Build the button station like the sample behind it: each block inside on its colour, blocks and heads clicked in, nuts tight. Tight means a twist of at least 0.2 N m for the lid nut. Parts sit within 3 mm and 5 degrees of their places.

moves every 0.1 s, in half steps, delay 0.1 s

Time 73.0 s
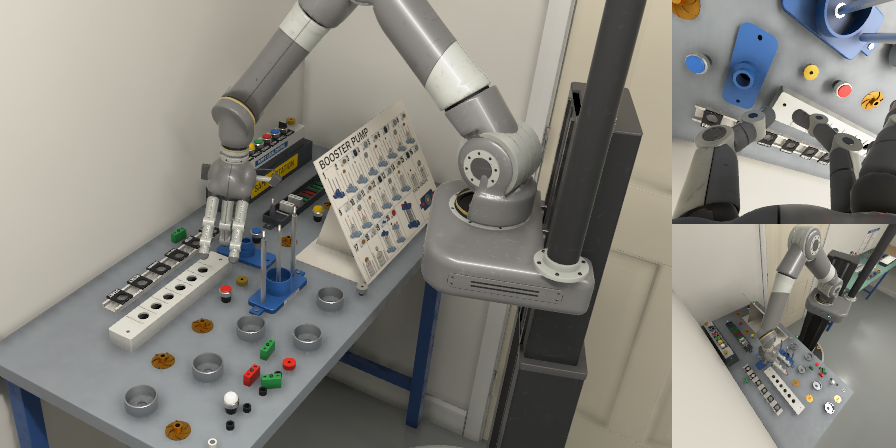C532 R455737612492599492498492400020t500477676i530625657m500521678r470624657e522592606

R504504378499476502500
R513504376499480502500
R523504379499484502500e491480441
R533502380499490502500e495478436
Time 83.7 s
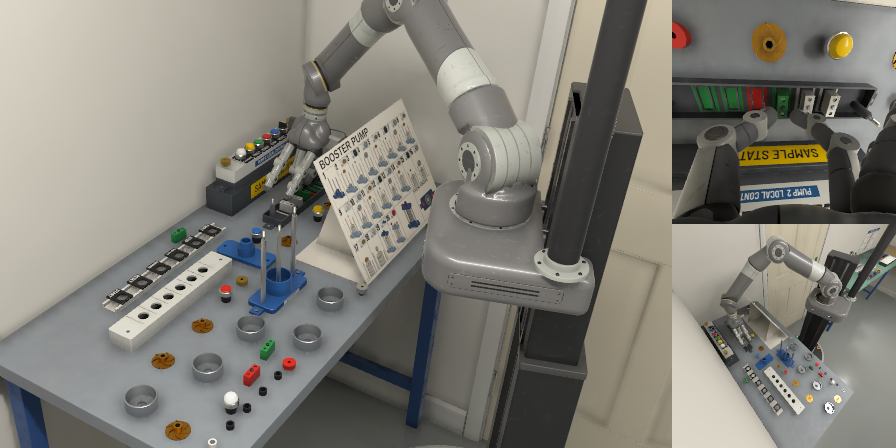C532 R494746697489599494451490413014t500480676i530625657m500517678r470625657e546612642

R501502498500500494500t500505500m500495500
R503502499498500493500t500505500m500495500
R501500496498500493500t500505500m500495500
R499502497t500505500m500495500
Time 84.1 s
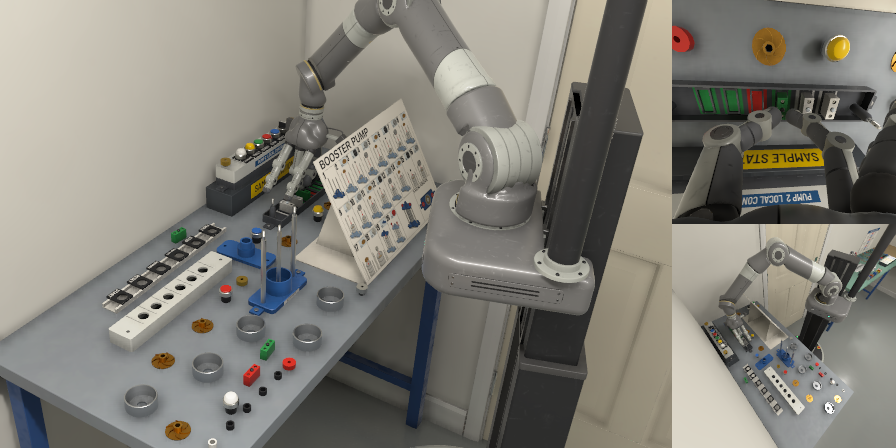C532 R494747696495600493451491413003t500485676i530625657m500512678r470625657e542613641

R500504500501500498500t500505500m500496500
R502510501t500508496i500498502m500487494r500497502
R500514500t500521489i500495505m500469482r500494505
R499514497t500516492i500493506m500475487r500493506
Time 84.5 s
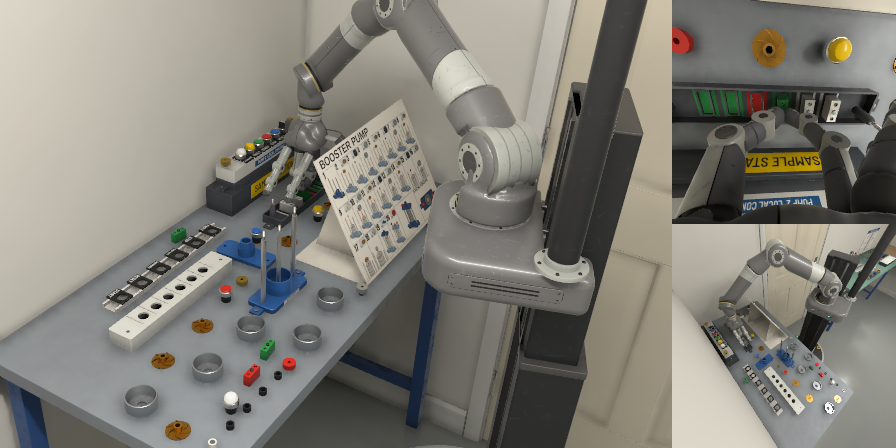C532 R494748696496600493451492413000t500490675i530624658m500507677r470623658e541614641

R501512498t500510496i500492507m500485493r500492506
R501516498t500506498i500492506m500490496r500492506
R501520498t500503499i500496503m500494498r500493505
R501522498t500504499i500501499r500498501
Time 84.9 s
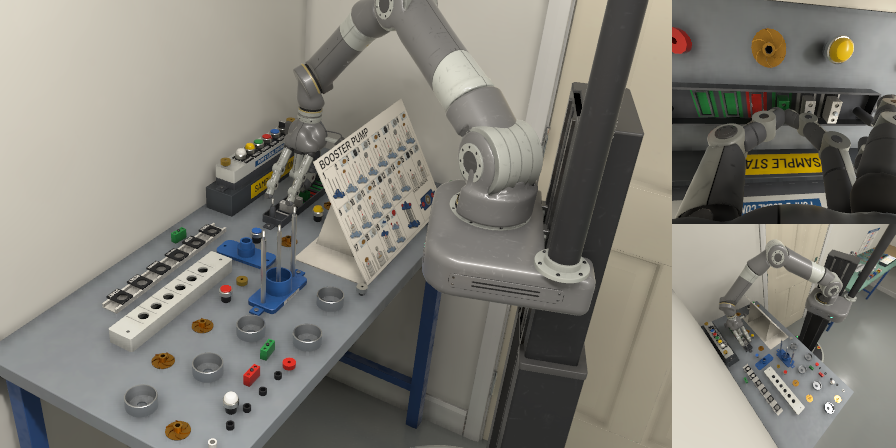C532 R494749696496600493451492413000t500491675i530614666m500506676r470614666e541615641

R501524498i500502498r500502499
Rr500504497
Ri500501499r500504497
Ri500502499r500503498
hold
Rt500503499m500496499
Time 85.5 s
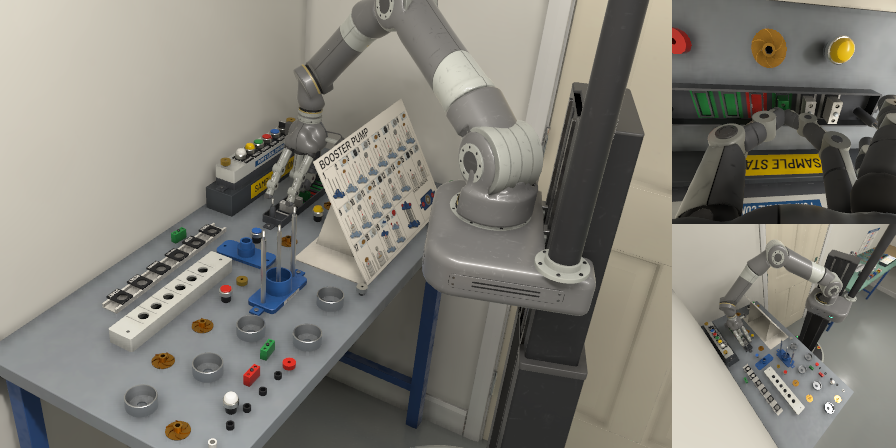C532 R494749696496600494451492413000t500491675i530617664m500506676r470616664e541615641

R501518498t500501500i500499501m500498500r500499501
R501508498t500499500i500499500m500501500r500498501
R499496497t500497500i500500499m500502500
R499484496t500496500i500502498m500504500
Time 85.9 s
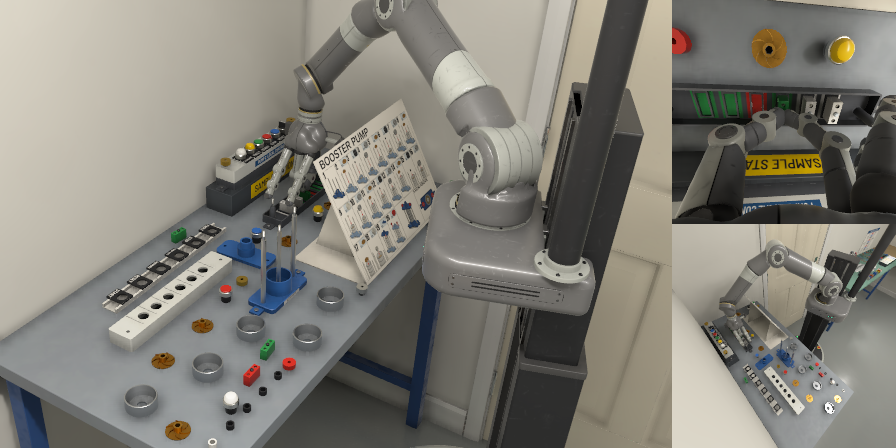C532 R494749696496600493451492413000t500491675i530617664m500506676r470617664e541615641

R496468492t500495500i500503498m500505500
R490460486t500490500i500508493m500510501r500505497
R476456470t500490501i500508493m500510502r500507495
R460456448i500506494m500508502r500507495
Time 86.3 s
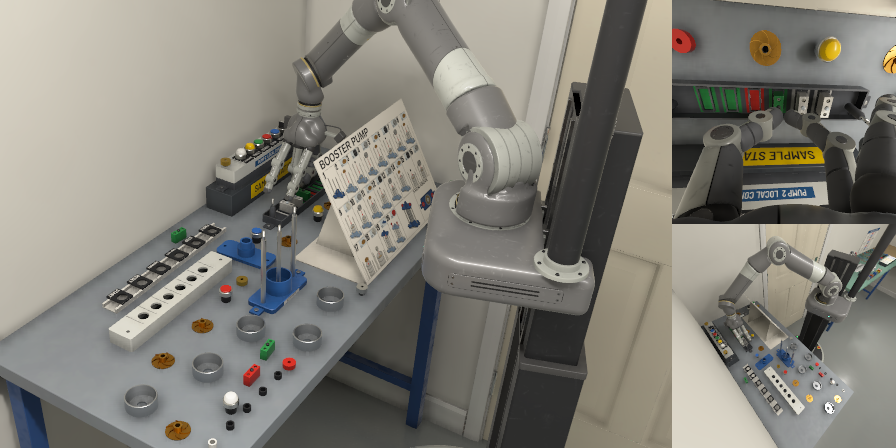C532 R493743694496600493451492413003t500485675i530616664m500512676r470617663e541610639

R444464424i500505495m500505501r500504496
R432476408i500504497
R428488400r500504497e455472448
R430496396t500499500r500503497
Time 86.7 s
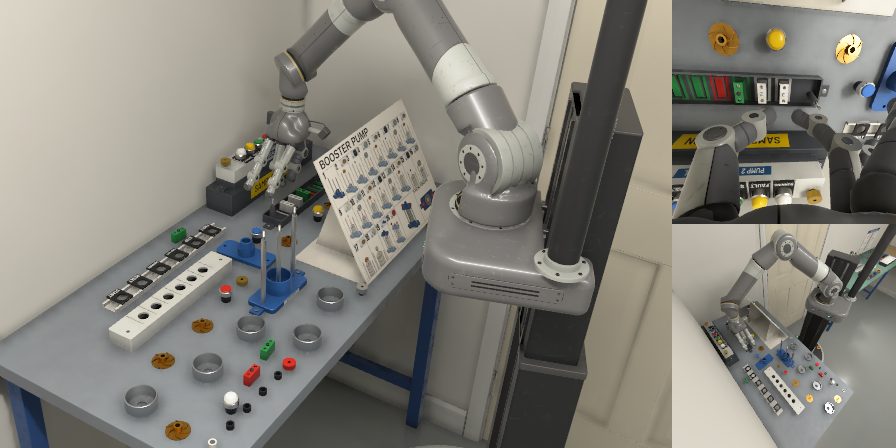C532 R482736679496600493451492413019t500478676i530624658m500520678r470620661e536602630

R433500393r500504496
R435500392
R440502389
R445504387500494500500
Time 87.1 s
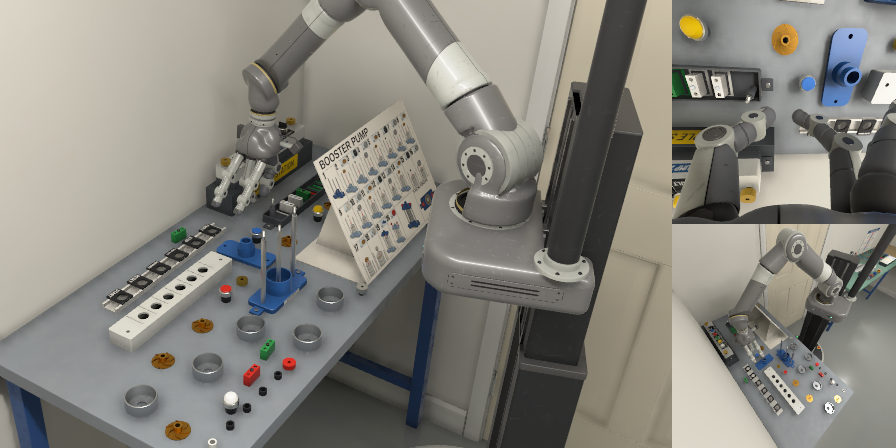C532 R467735656496600493451492413020t500477676i530625657m500521678r470624657e527597619

R452504385500478500500
R459504383498462499500
R468504381498454499500
R476504375499450502500
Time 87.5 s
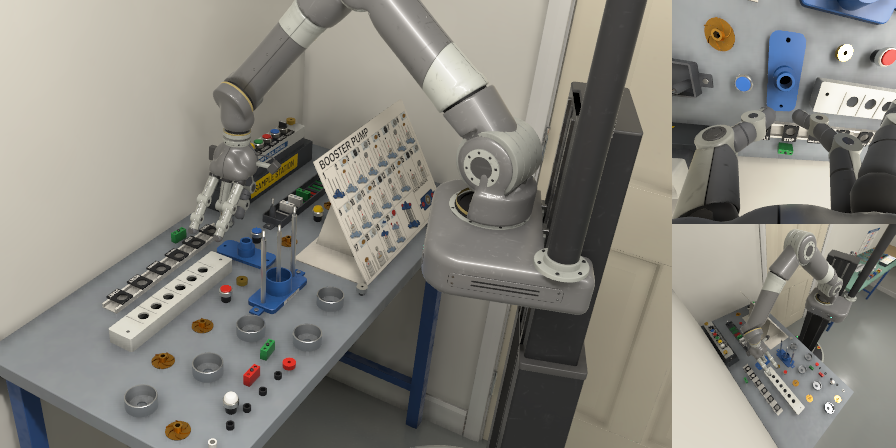C532 R456736631498600493465493407020t500477676i530625657m500521678r470625657e520595609

R485504374499448502500
R495504375500448500500
R505504376500448500500
R514504374498448499500
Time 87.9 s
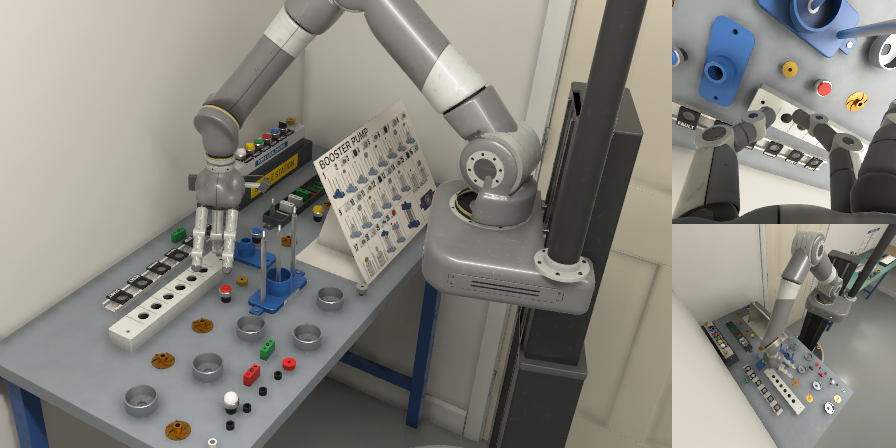C532 R453737603500600493503493400020t500477676i530625657m500521678r470625657e517593600

R522502375498450499500e490488451
R527504379500452500500
R534506378500452500500
R539510382500452500500
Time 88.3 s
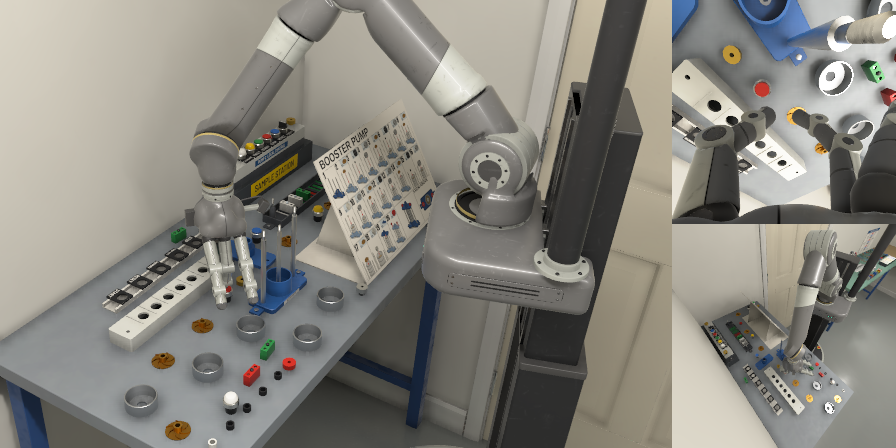C532 R457738576503600493541493409020t500477676i530625657m500521678r470625657e514590589

R544514384498454499500
R546516385498456499500
R543516394501458498500
R540514404500462500500
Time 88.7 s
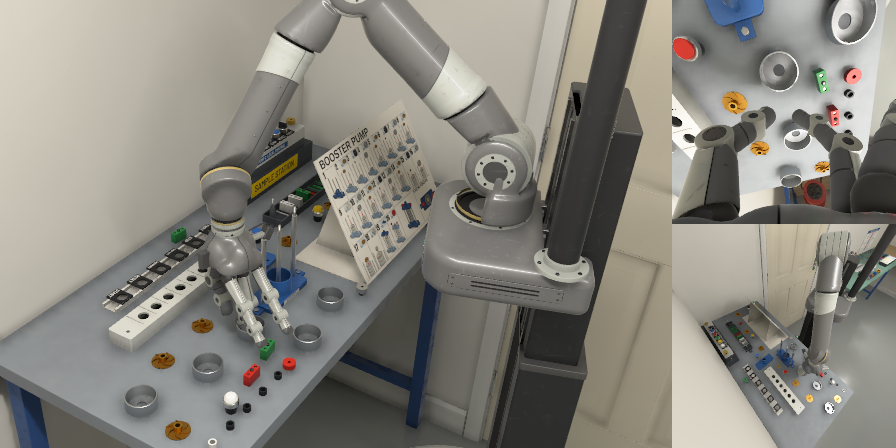C532 R466741550505600494570492429020t500477676i530625657m500521678r470625657e512589577

R538514420498468499500
R530512436498476499500
R520514456500484500500
R513516473500490500500
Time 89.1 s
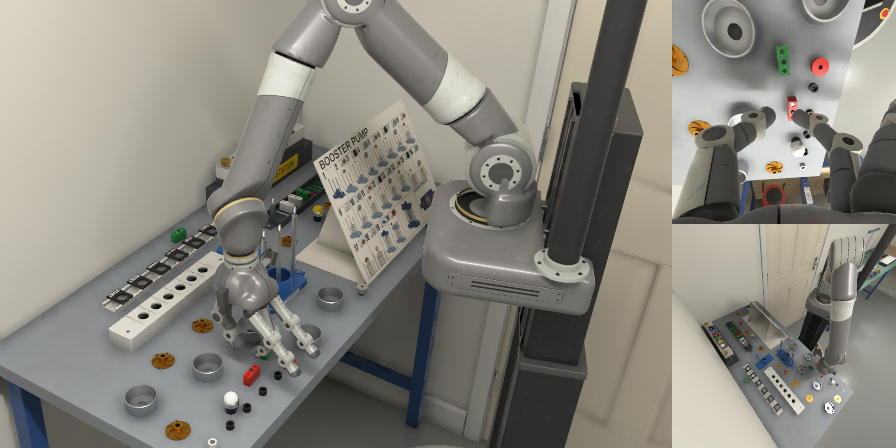C532 R474744532507600496585492449020t500477676i530625657m500521678r470625657e510591567

R505512489498494499500
R503504499
R499500502500500500500
R500498500
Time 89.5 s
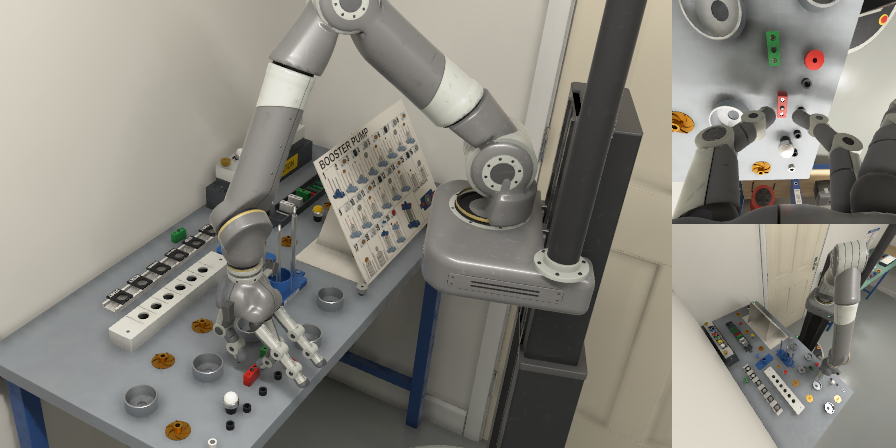C532 R476746528507600496588492453020t500477676i530625657m500521678r470625657e508592565

hold
R500500500
R502508501
R502516501
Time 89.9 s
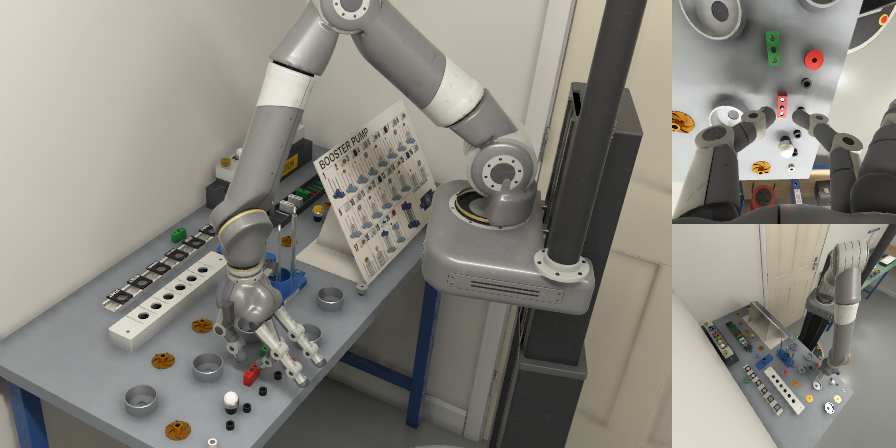C532 R476746528507600496588492453020t500477676i530625657m500521678r470625657e508592565

R500522500
R500522500
R502520501
R500516500
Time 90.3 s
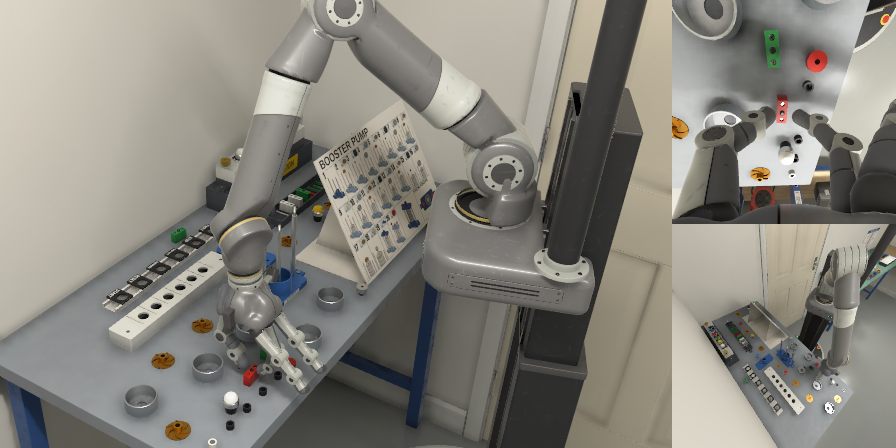C532 R476750528507600496588492453020t500477676i530625657m500521678r470625657e506595564

R500510500
R500506500
hold
hold
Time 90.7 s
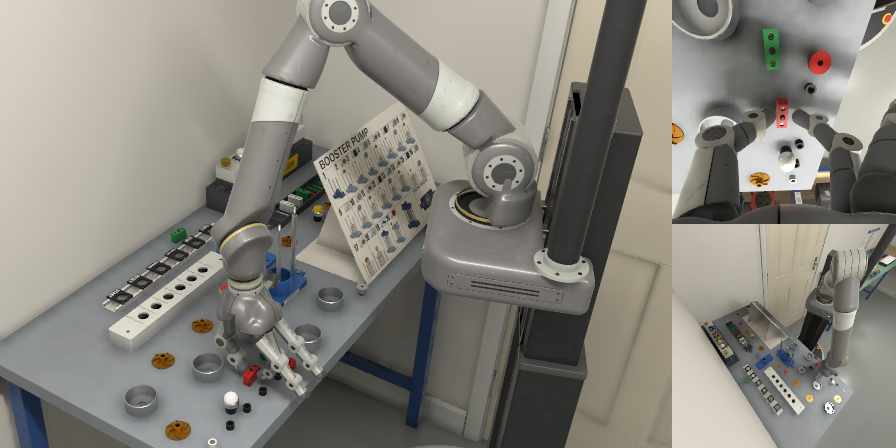C532 R476753528507600496588492453020t500477676i530625657m500521678r470625657e505596563

hold
Rt500505500m500496500
hold
Rt500505500m500496500
Rt500505500m500495500
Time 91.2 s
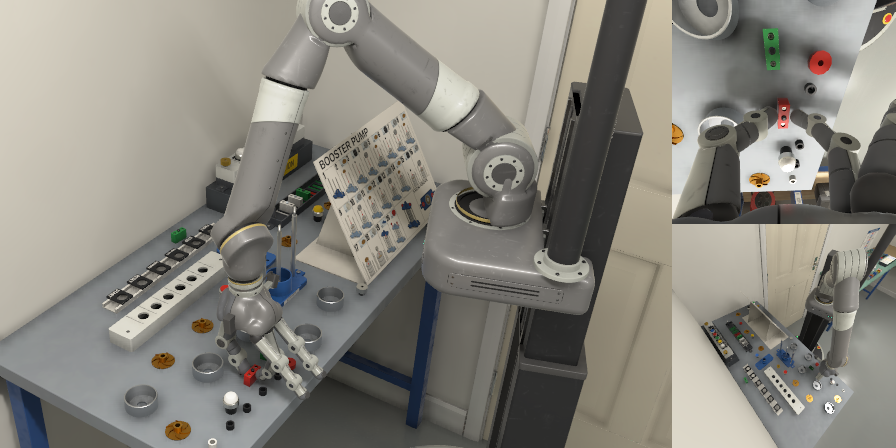C532 R476753528507600496588492453014t500481676i530625657m500518678r470625657e504596563

Rt500505500
Rt500502499m500497499r500499501
Rt500504498i500498502m500493497r500496504
Rt500506497i500493506m500489495r500493506
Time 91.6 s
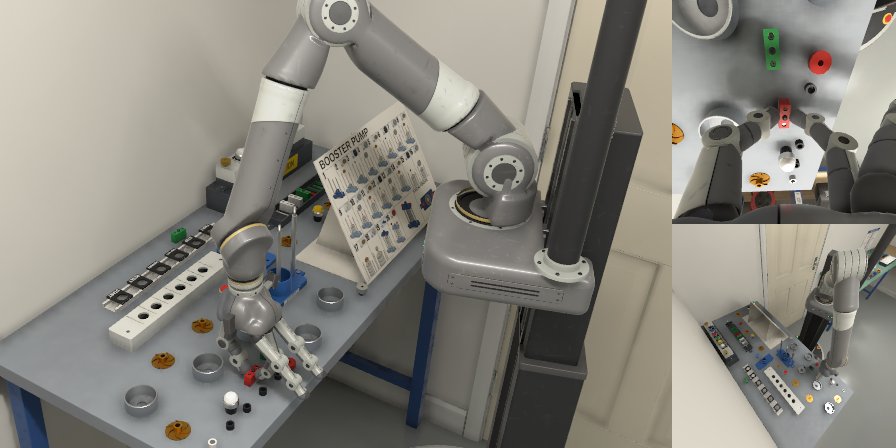C532 R476753528507600496588492453011t500482676i530625657m500517678r470624657e505596563

R499490502t500507497i500491508r500493506
R499472502500502500500t500508497i500491507m500489496r500492506
R493460517500508500500i500491506r500492506
R482458545500516500500i500493505r500492506
